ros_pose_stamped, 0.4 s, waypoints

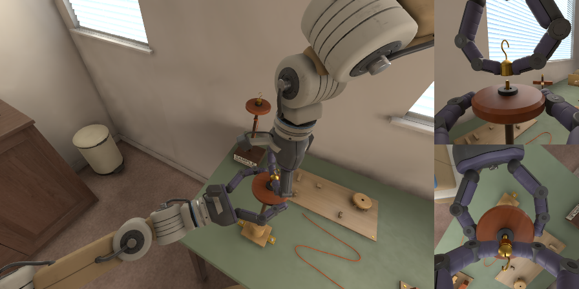R 307 -185 292, 0 -1 -100, 98 -17 0, 10, tips 0 -15 130, 0 11 130. L 307 -184 263, 8 -99 14, -100 -8 0, 76, tips 0 48 146, 0 -44 147. Base. Head -12 46. Camera 98 -17 654, 68 -14 -72, -21 -98 0
right_pose: {position: {x: 0.3072, y: -0.1854, z: 0.2923}, orientation: {x: 0.766, y: 0.643, z: -0.002, w: 0.002}}
right_gripper: {position: 0.0099}
right_thumb: {thumb_x: 0.0000, thumb_y: -0.0150, thumb_z: 0.1295}
right_index: {index_x: 0.0000, index_y: 0.0115, index_z: 0.1302}
left_pose: {position: {x: 0.3075, y: -0.1841, z: 0.2632}, orientation: {x: 0.482, y: -0.443, z: 0.557, w: 0.511}}
left_gripper: {position: 0.0757}
left_thumb: {thumb_x: 0.0000, thumb_y: 0.0484, thumb_z: 0.1459}
left_index: {index_x: 0.0000, index_y: -0.0439, index_z: 0.1466}
base: {forward: 0.0000, left: 0.0000, turn_left: 0.000}
head: {pan: -0.210, tilt: 0.804}

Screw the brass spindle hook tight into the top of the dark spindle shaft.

right_pose: {position: {x: 0.3070, y: -0.1828, z: 0.2904}, orientation: {x: 0.767, y: 0.642, z: -0.001, w: 0.000}}
right_gripper: {position: 0.0000}
right_thumb: {thumb_x: 0.0000, thumb_y: -0.0064, thumb_z: 0.1251}
right_index: {index_x: 0.0000, index_y: -0.0025, index_z: 0.1226}
left_pose: {position: {x: 0.3072, y: -0.1838, z: 0.2611}, orientation: {x: 0.484, y: -0.444, z: 0.555, w: 0.511}}
left_gripper: {position: 0.0609}
left_thumb: {thumb_x: 0.0000, thumb_y: 0.0220, thumb_z: 0.1421}
left_index: {index_x: 0.0000, index_y: -0.0080, index_z: 0.1384}
base: {forward: 0.0001, left: 0.0000, turn_left: 0.000}
